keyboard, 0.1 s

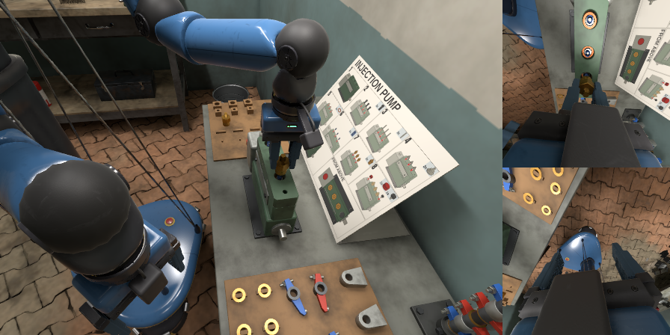R -136 409 123, 0 100 0, -56 0 -83, 94. L 74 382 368, 0 100 0, 100 0 4, 27. Base. Camera 590, 2 74 67, 100 -3 0

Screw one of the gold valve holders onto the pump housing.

L> f5 x7
